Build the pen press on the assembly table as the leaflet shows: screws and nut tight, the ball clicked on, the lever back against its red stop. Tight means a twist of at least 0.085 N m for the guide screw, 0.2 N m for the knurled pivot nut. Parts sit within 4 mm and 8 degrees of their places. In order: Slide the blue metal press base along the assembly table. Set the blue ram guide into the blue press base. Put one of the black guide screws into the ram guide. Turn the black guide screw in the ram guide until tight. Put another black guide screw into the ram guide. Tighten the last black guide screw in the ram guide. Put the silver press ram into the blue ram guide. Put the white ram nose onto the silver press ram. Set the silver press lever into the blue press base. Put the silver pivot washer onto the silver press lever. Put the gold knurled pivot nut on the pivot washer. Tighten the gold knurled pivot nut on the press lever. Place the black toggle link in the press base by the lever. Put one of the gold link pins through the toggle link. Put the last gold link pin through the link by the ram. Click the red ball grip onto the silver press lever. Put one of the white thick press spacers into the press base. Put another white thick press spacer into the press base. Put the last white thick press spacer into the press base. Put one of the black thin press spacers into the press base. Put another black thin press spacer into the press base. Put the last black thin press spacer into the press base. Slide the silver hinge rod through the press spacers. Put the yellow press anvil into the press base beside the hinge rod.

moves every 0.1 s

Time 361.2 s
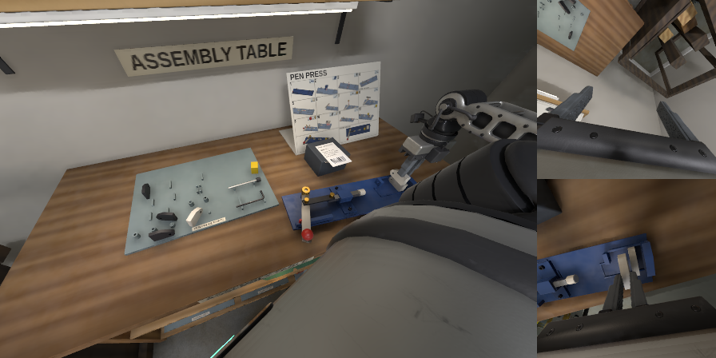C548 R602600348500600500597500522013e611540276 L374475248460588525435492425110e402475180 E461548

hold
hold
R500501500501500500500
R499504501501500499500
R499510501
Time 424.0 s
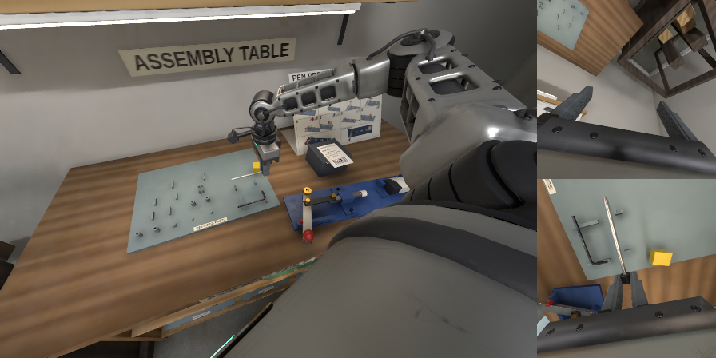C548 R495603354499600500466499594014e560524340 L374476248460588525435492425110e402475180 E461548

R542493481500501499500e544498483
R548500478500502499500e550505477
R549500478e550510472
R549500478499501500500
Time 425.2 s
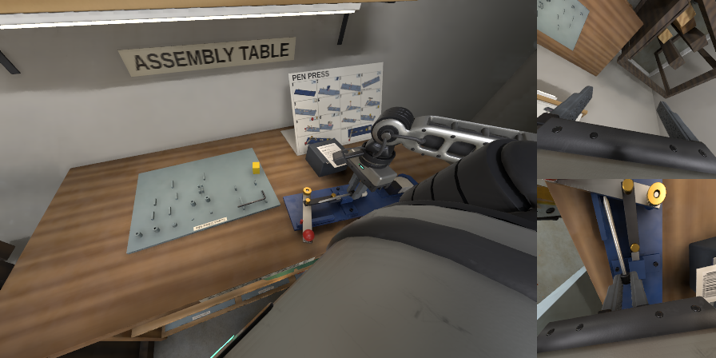C548 R560602330499600500471500596014e610539282 L374476248460588525435492425110e402475180 E461548

R551500513500502499500e504502471
R549500518e502499484
R548501521500501499500e501500492
R548501522500502500500e500501498
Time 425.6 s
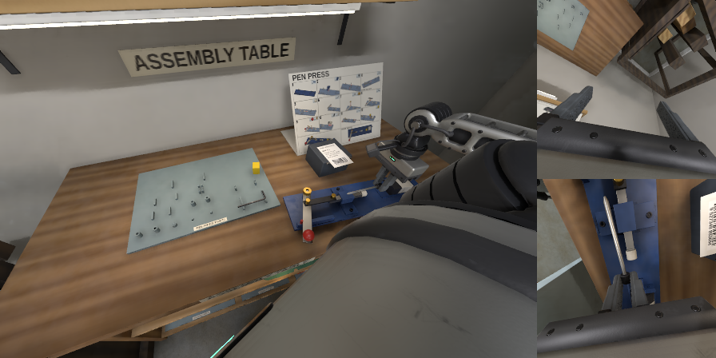C548 R582603338500600499473500596014e611539273 L374476248460588525435492425110e402475180 E461548

R548500523501502500500e500500502
R548500523e500497506
R548500522500501499500e499499512
R548500522500502499500e498501516
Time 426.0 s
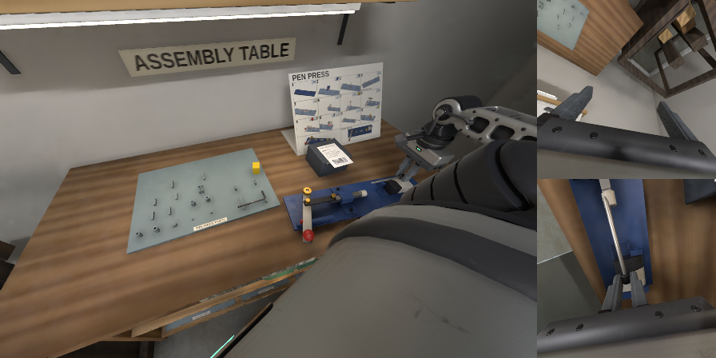C548 R604603348499600500476500597014e611539276 L374476248460588525435492425110e402475180 E461548

R547500523e497500519
R546500522501502499500e497497522
R543502520e496497525
R532507515500501499500e495500521
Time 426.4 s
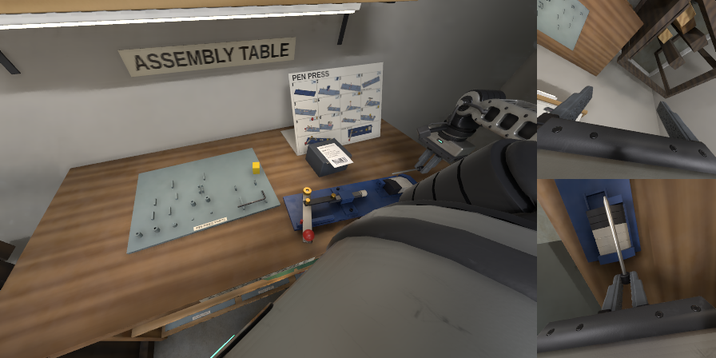C548 R623603356500600500478500598014e610539285 L374476248460588525435492425110e402475180 E461548

R519511510
R508508505
hold
hold
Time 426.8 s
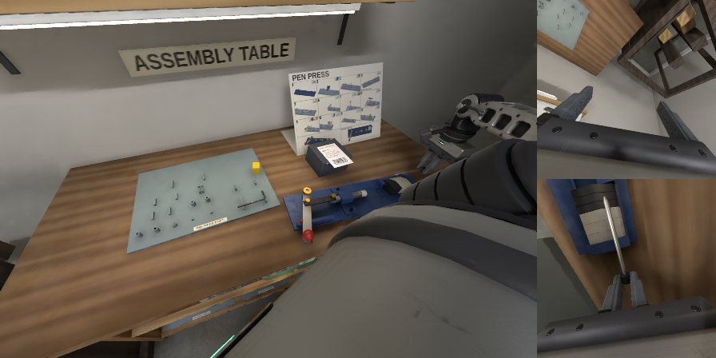C548 R627606358500600500478500598014e609539289 L374476248460588525435492425110e402475180 E461548

hold
hold
R499501501
hold
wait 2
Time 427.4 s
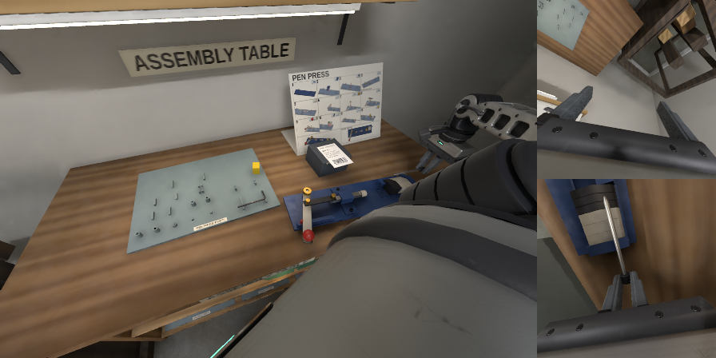C548 R626607358500600500478500598014e608539289 L374476248460588525435492425110e402475180 E461548

R512500503
R525501506
R531503507500500501500
R533504508
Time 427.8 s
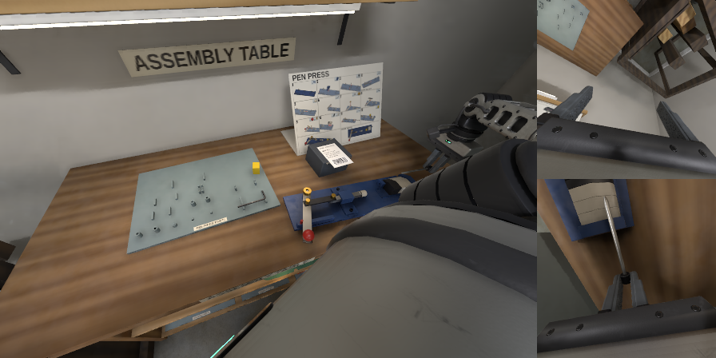C548 R635607360499600500478500598014e606538296 L374476248460588525435492425110e402475180 E461548

R528507507
R517514504
R509518502e487512515
R504517501e491517508
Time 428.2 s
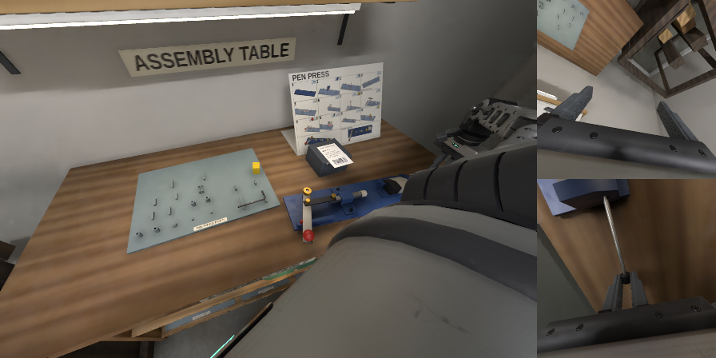C548 R644613362500600500478500598014e600541307 L374476248460588525435492425110e402475180 E461548

R499515499e495516501
R496509499e499510495
R495502500
R495500498
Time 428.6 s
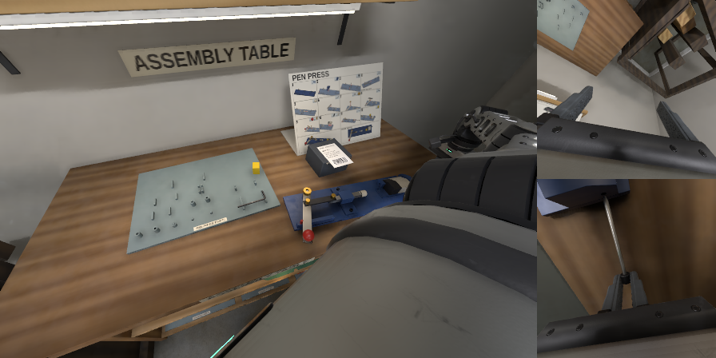C548 R643617362500600500478500598014e600545306 L374476248460588525435492425110e402475180 E461548

R495500498
R495500499
R495499500
R497500499
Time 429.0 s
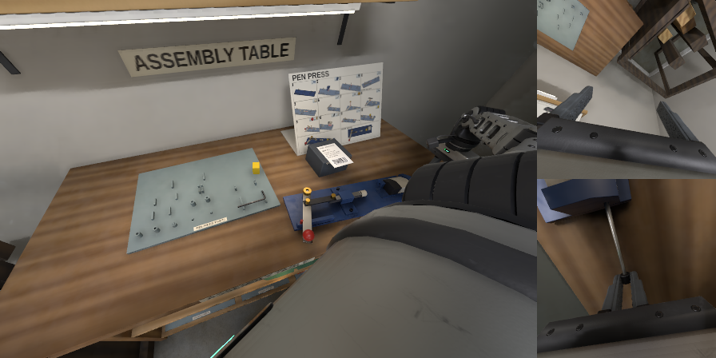C548 R641617361500600500478500598014e602545303 L374476248460588525435492425110e402475180 E461548

hold
R500500500
hold
R498500500
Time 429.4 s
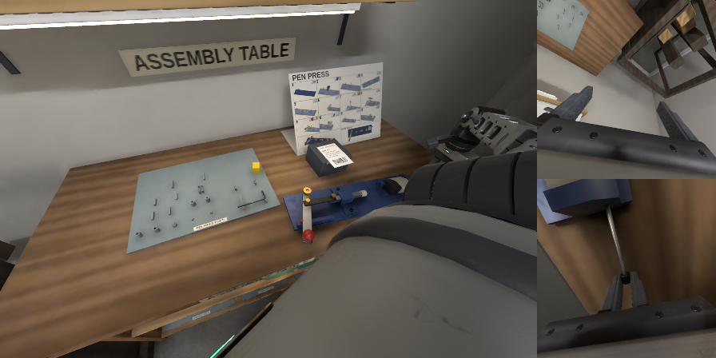C548 R640617361500600500478500598014e602545303 L374476248460588525435492425110e402475180 E461548

R491500498
R485500496e507505480
R483500496
R483500496
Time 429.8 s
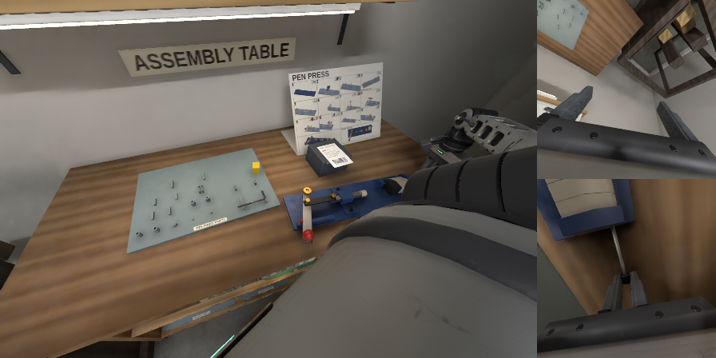C548 R634617360500600500478500598014e604547296 L374476248460588525435492425110e402475180 E461548

R483500496
R482500496
R482500496
R483500495
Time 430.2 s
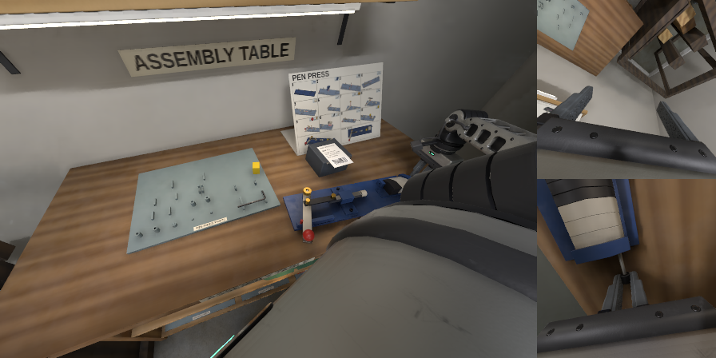C548 R626617358500600500478500598014e606547291 L374476248460588525435492425110e402475180 E461548

R483500496
R484500496
R488500497
R491500498e500504495
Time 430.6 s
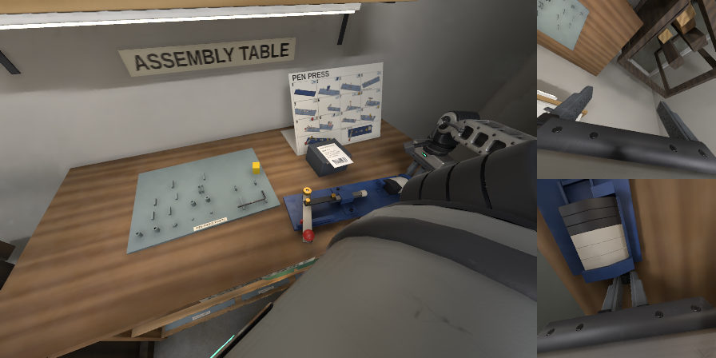C548 R620616357500600500478500598014e607547287 L374476248460588525435492425110e402475180 E461548

R492500498
R493500498
hold
hold
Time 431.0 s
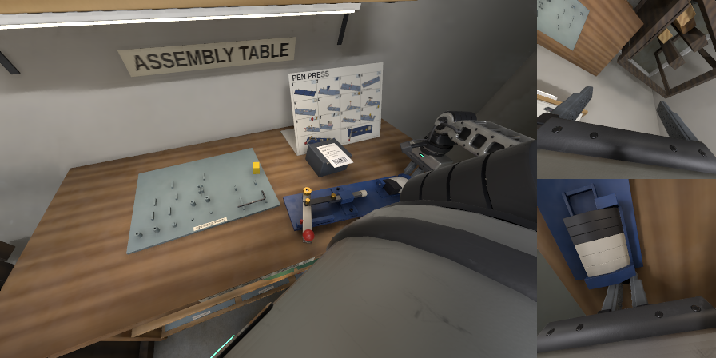C548 R618616356500600500478500598014e607548286 L374476248460588525435492425110e402475180 E461548

R499500500500500500511
hold
hold
hold
R500497500
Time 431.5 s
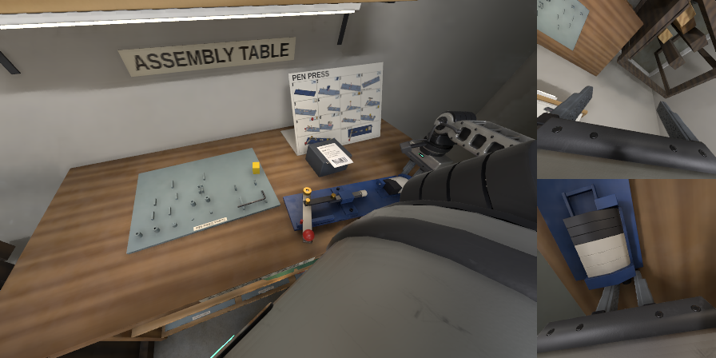C548 R618616356500600500478500598025e607548286 L374476248460588525435492425110e402475180 E461548

R501486500
R500474500500500500531
R495469498e503494494
R485472494e502500490
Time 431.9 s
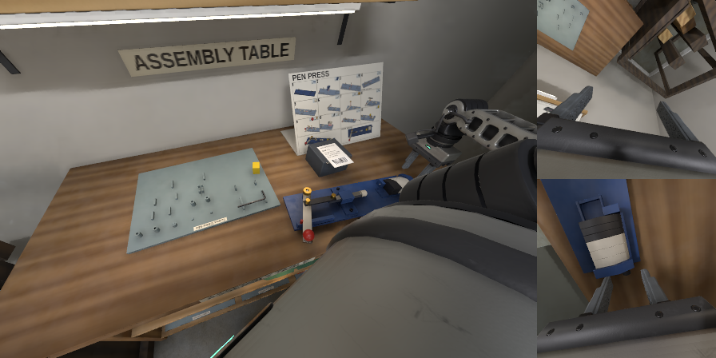C548 R617607356500600500478500598057e609545284 L374476248460588525435492425110e402475180 E461548

R469484488500502500500
R456495483
R452500481499502500500e501505487
R452501482499502501500e500506490
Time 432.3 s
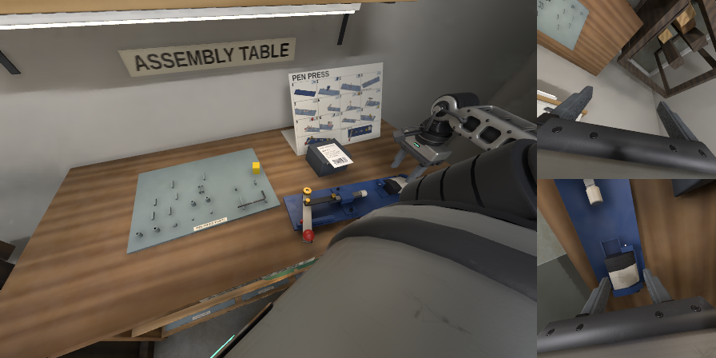C548 R600602350501600500481500598056e609547278 L374476248460588525435492425110e402475180 E461548

R452501482500502501500e500504493
R451501481500502500500e500502496
R451500481500503500500e499503501
R451500482e499502505
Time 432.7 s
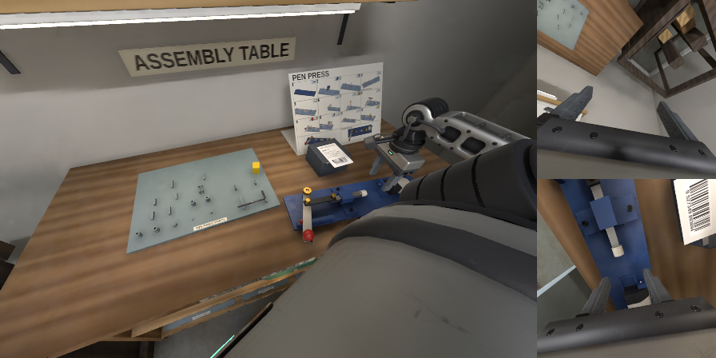C548 R579602342501600501484499599056e609548276 L374476248460588525435492425110e402475180 E461548

R451501484499502501500e498501513
R450501488499502501500e497497523
R449500496500502501500e494494535
R449499504500502501500e491482547
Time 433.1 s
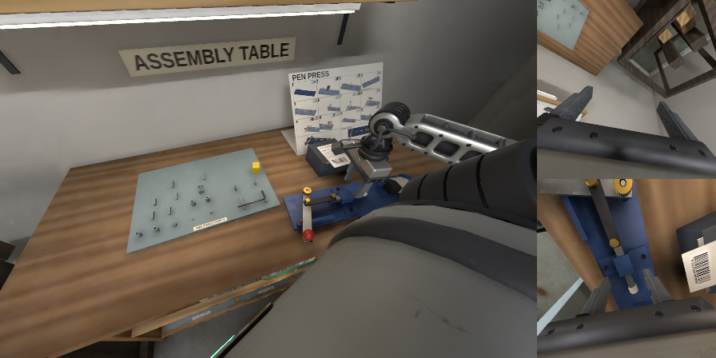C548 R556602337500600500487500599056e608547286 L374476248460588525435492425110e402475180 E461548

R451500513500502500500e486467558
R453501519500502500500e477462562
R453501522e468468560
R452500524500501501500
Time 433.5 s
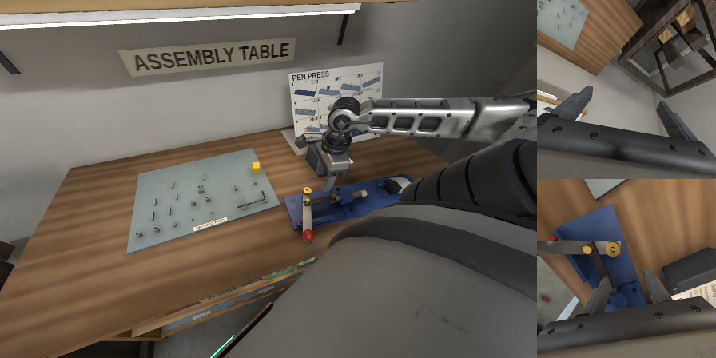C548 R535603344501600500490500599056e598532312 L374476248460588525435492425110e402475180 E461548

R453500524500502501500
R454500524500502501500
R454500524
R454499524500501501500
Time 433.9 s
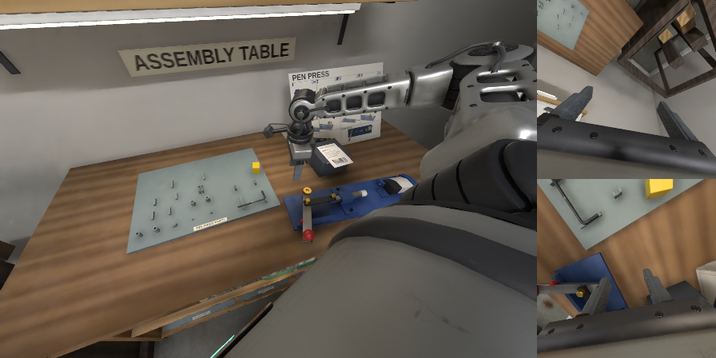C548 R515603355500600500492500600056e579525331 L374476248460588525435492425110e402475180 E461548

R454499524501502501500
R455500524
R455500524500501500500
R459501521500501500500
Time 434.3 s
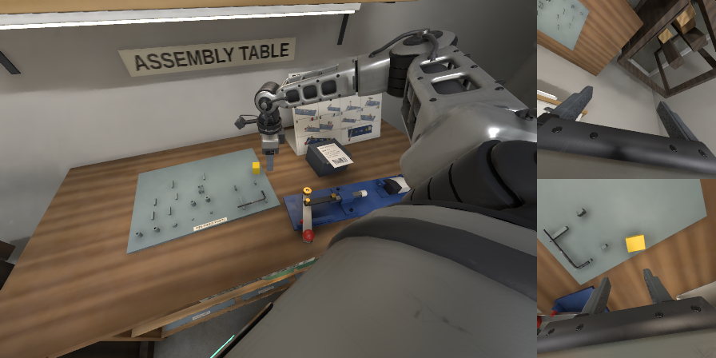C548 R495603366500600500495500600056e558524340 L374476248460588525435492425110e402475180 E461548

R469504515
R481506510501501501500
R493504505
R499501502
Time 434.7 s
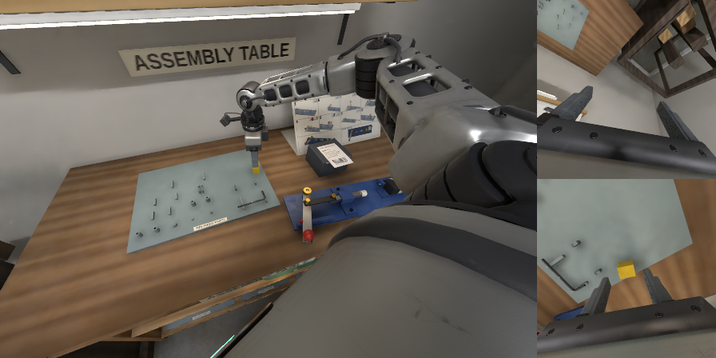C548 R485605371500600500496500600056e547525343 L374476248460588525435492425110e402475180 E461548

hold
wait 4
R501499500
hold
hold
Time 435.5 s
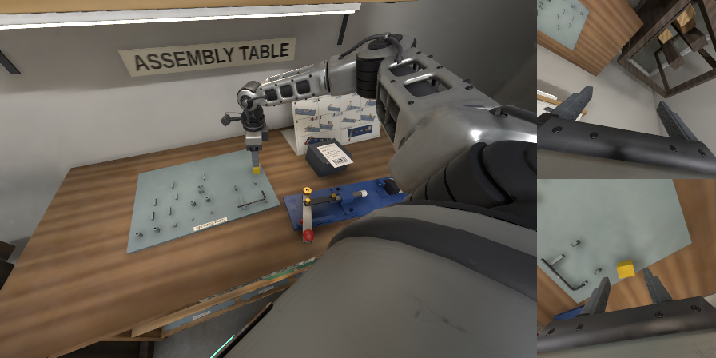C548 R486604371500600500496500600056e548525343 L374476248460588525435492425110e402475180 E461548

R500509499
R499517499499501499500
R499517500e491504501
R500513500
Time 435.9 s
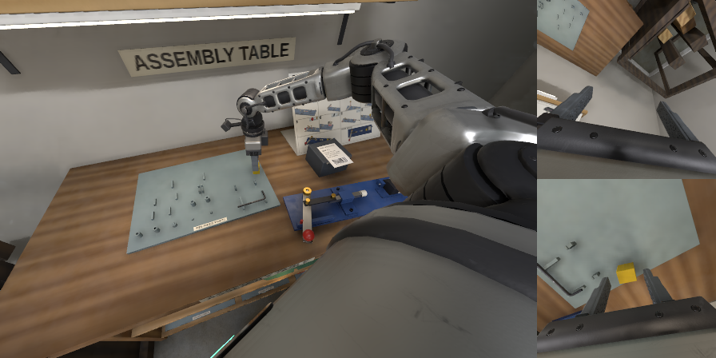C548 R485610370501600499497501600056e545527343 L374476248460588525435492425110e402475180 E461548

R500508500
R500505500
R500502500
hold
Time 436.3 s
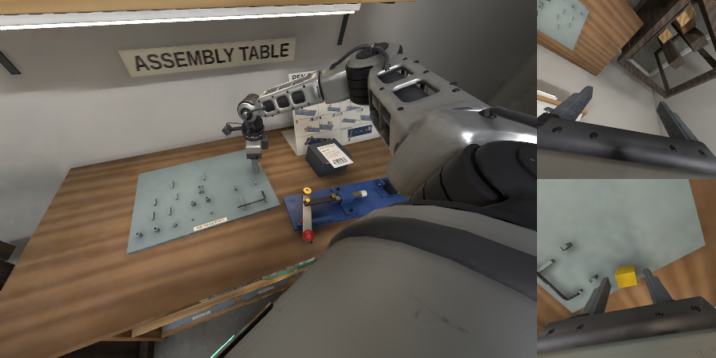C548 R485613370500600499497501600056e545528343 L374476248460588525435492425110e402475180 E461548

hold
R500500500500500500460
R500500500500500500460
R500500500500500500460
